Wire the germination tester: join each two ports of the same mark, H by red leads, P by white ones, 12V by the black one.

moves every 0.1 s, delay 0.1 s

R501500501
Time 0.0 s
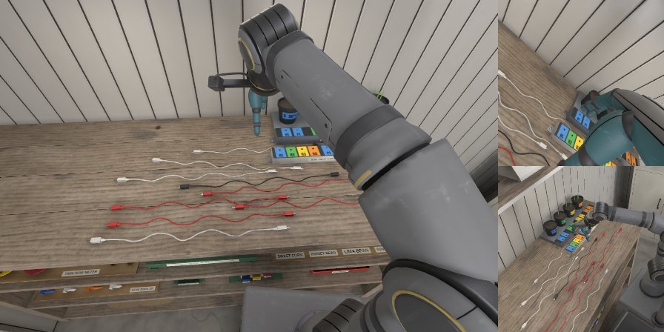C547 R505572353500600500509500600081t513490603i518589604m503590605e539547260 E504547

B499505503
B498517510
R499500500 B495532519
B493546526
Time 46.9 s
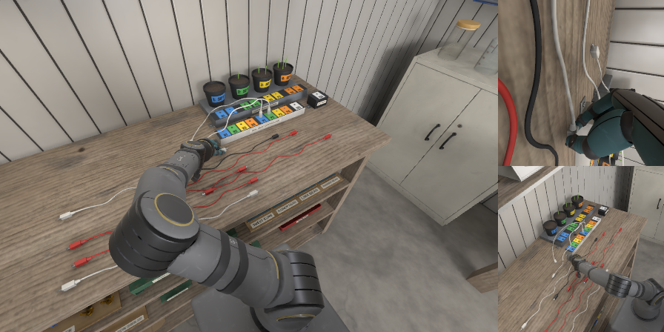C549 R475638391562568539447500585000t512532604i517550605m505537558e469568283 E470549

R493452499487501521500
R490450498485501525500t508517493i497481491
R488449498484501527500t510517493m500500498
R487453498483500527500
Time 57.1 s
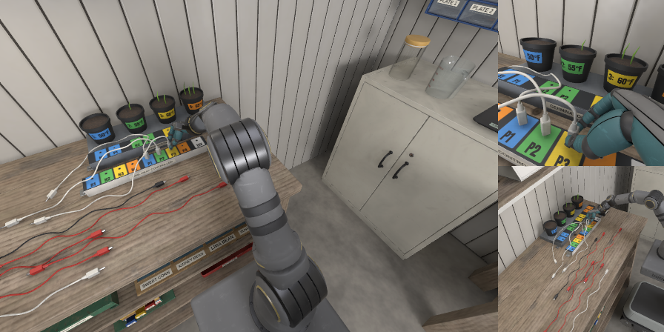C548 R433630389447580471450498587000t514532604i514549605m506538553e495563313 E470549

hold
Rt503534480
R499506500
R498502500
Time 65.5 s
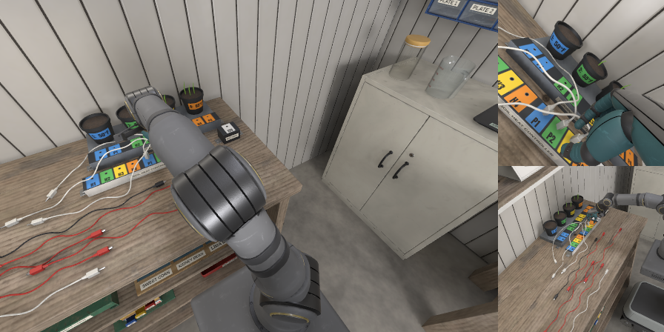C549 R429613370503600502449499586013t513521605i513558605m506536561e490554286 E470549

R487534460515499476500
R489538465514499477500
R491537472513499479500
R494530482510500484500
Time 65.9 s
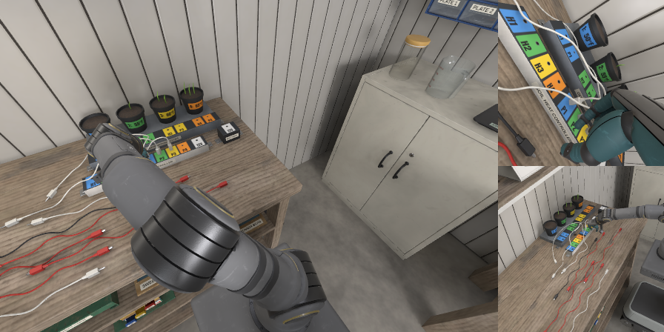C548 R426622358529594517448500585014t513521605i513558605m506537562e481558275 E470549

R497522490507500489500
R499513496504500494500
hold
hold
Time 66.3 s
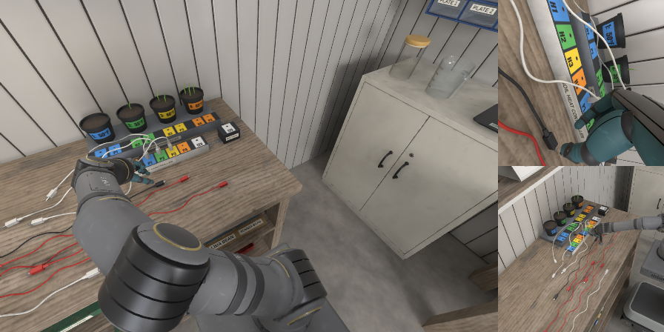C548 R425630354542587526448500585014t513521605i513558605m506537562e474564268 E470549

hold
hold
R502507502504499493500
R504513503509498486500
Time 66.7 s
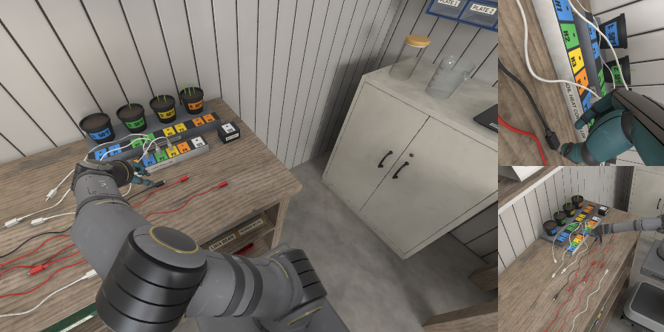C548 R424630354543586526448500585014t513521605i513558605m506537562e474564268 E470549

R506519504512498480500
R506520505513498480500
R505520505510498485500
R504519503506499491500
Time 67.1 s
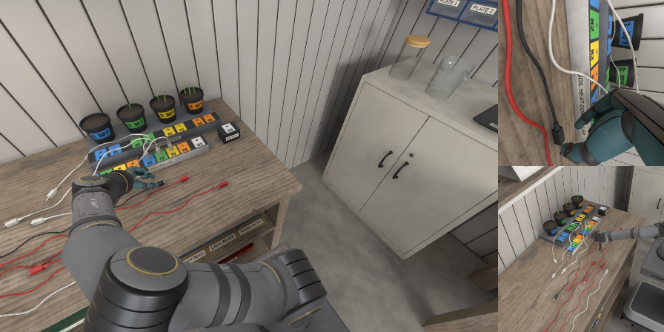C548 R426636355558573537446500584014t513521605i513558605m506537562e468571265 E470549

R502515502
R501511501
hold
hold
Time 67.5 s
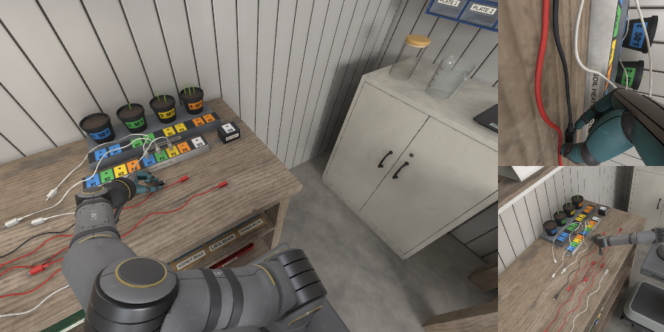C548 R427640356562568540445500584014t513521605i513558605m506537562e464576263 E470549

hold
Rt501500499
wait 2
Rt502503500i500497500
Rt501504501i500495500
Ri500494500
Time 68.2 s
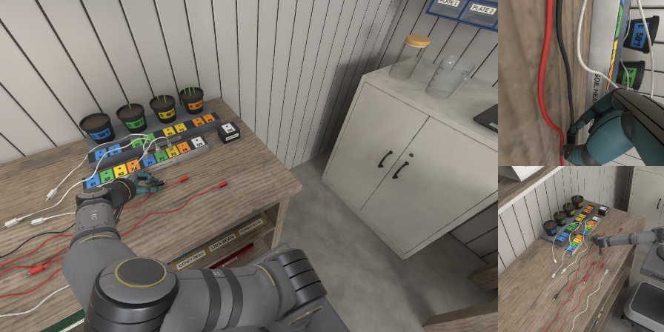C548 R427640356562568540445500584013t512521604i513557606m506537562e464577264 E470549

Rt501505500i500494500
Rt501507500i500494500
Rt502507500i501494500
R501500501t502507500i501494500
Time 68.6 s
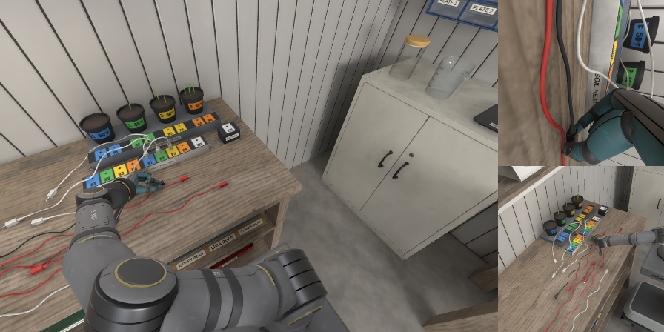C548 R427640356562568540445500584006t511525605i513550606m506537562e464577263 E470549

Rt502508499i501493499
Rt502511497i501490497
Rt503519494i503482493m500500497
R501500501t504525490i505476489
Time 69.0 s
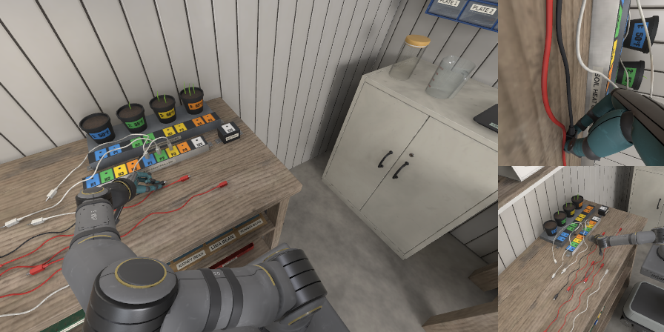C548 R427640356562568540445500584002t511527605i513547606m506537562e464577263 E470549

R501494501
R501486501499500501500m500500497
R506473503496500506500t503518494i503483493
R512461505492500512500t503513496i502488496m500500497
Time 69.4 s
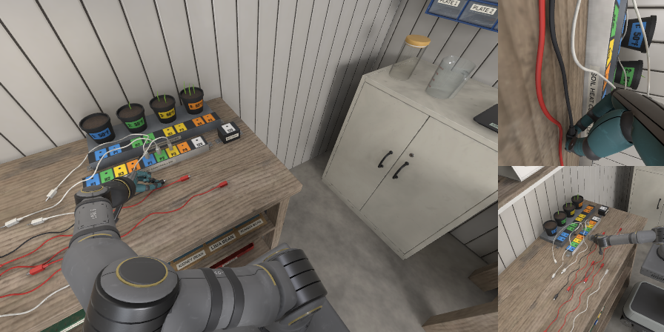C548 R427638356561569539446500584001t511529605i513547606m506537558e465576263 E470549

R523453510489500519500m500500497
R534450515486501523500i501486495
R541451520484501525500t503516495i502484494m500500498
R545454524483501526500t504518494i503482493m500500498
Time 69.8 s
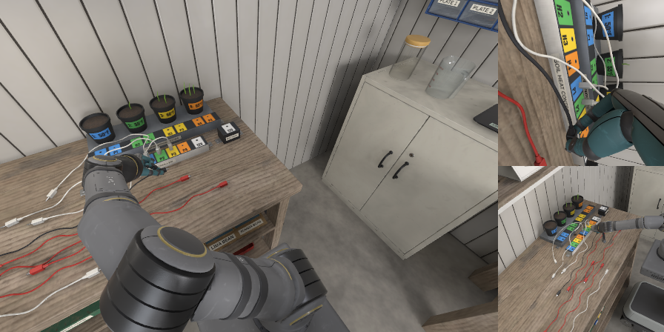C548 R434624358546583531446499584001t510529605i514547607m506537555e476562267 E470549

R545462527482501527500t504520493i503480491m500501498
R543471531482501527500t504522492i504478490
R540482535482501527500t505524491i505476489
R535489539483501527500t505521492i504480491
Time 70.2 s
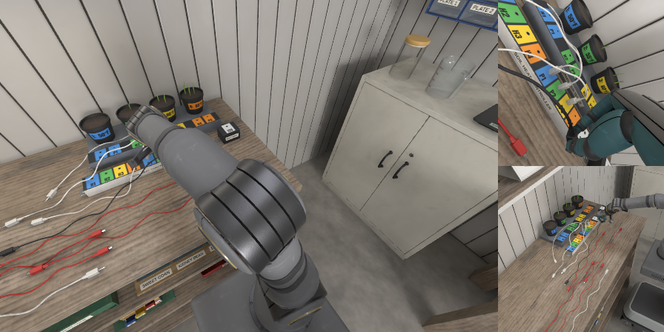C549 R446613366520597513447500585001t509529605i514547606m506538553e499550278 E470549

R530493543484502527500t504515496i502486495
R524496547484502527500t504512497i502488496
R517498550484501528500t504513496
R511500552484501529500t504514496i502486495
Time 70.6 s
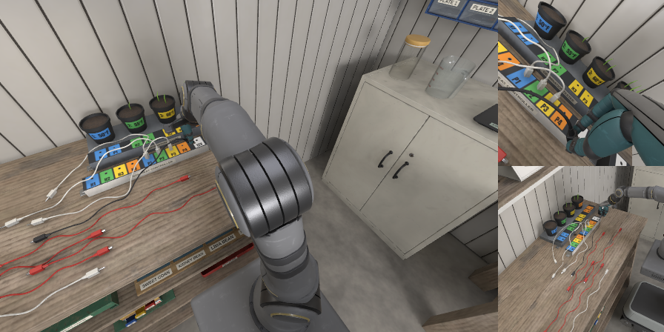C548 R455612378492600494449501586002t509528605i513547606m506538553e502549286 E470549

R505500552484501529500t504516495i503484494
R501502551484501529500t504518494i503482493
R499507545484501528500t505520493i504480491
R498514538485501527500t505522492i502479490
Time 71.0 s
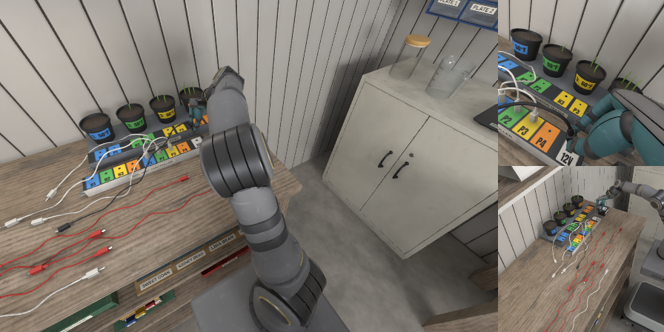C549 R455611393463590478449501586000t509529605i517546607m506538553e495557302 E470549

R499522526488501522500t507523491i501478489
R499527516492501515500
R500526508495501509500t509520493i503481492
R500521504t509514496i502487495
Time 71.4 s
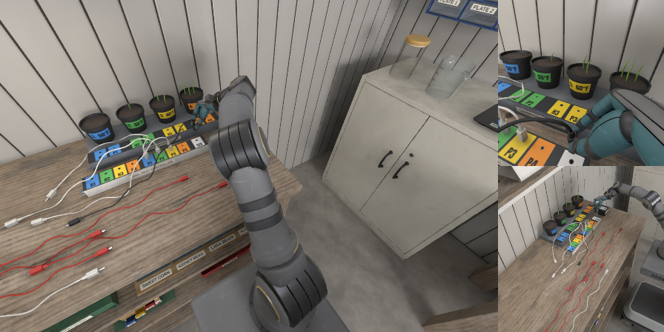C549 R454618400444576467450500586000t506530604i514546606m506538553e495566317 E470549

Rt509512497i502489496
hold
R500502500t506512496
Ri500487495e496501500
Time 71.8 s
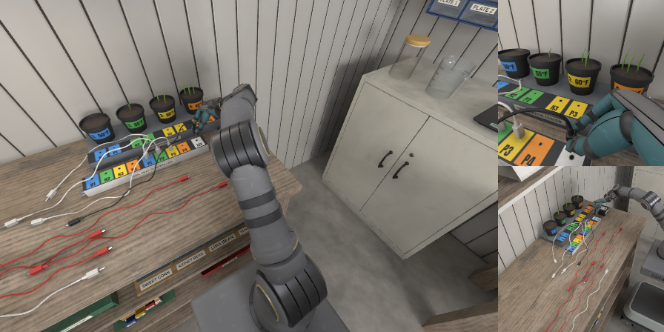C549 R454622401442574466450500587001t510529605i515547607m506538553e495568320 E470549

hold
hold
hold
hold
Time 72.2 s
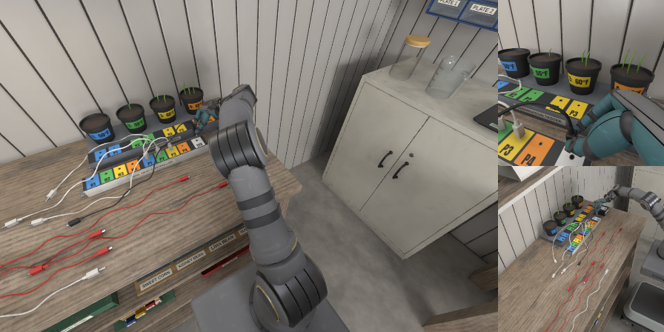C549 R454622401442574467450500587002t511528605i513547606m506538553e495569320 E470549

hold
R500508501497500503500
R499516502494500505500t502514496
R499519503494500505500
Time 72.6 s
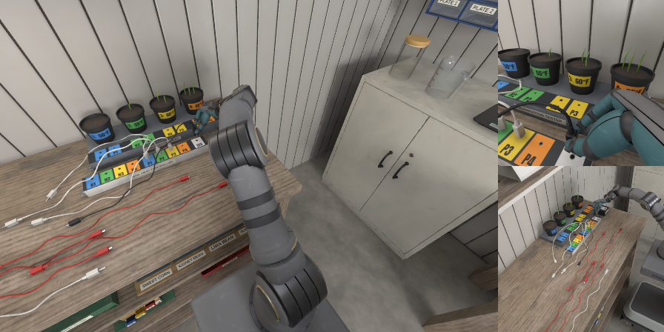C549 R454623401441573466450501587002t511528605i513547606m506538553e495569320 E470549

R499515502
R500511501
R500509500
hold
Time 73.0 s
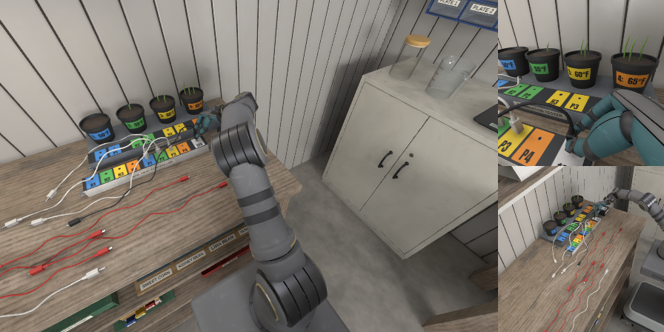C549 R453628402439570463450502586002t511528605i513547606m506538553e495572323 E470549

Rt501515495i502487495
Rt501517494i503485494
R500503500t501519494i503483493
Rt501520493i503480492
